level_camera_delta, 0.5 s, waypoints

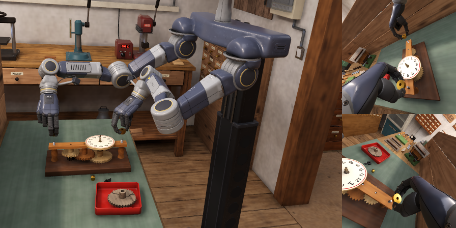R -388 618 1255, 0 100 0, 26 0 -96, 20, tips 15 30 124, 24 66 125, 6 64 125, -10 42 56, -22 42 51. L -136 617 1317, 0 100 0, 75 0 66, 21, tips 15 -30 124, 24 -65 125, 6 -66 125, -10 -43 56, -22 -42 51. Base. Camera 777, 3 38 93, 100 -9 0

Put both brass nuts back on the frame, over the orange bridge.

R499532500500500500485t501514496i499492498m500493497r500500500l500500500 L499532502500500500485t501486496i499506499m500506498r500500500l501501501 B500500500
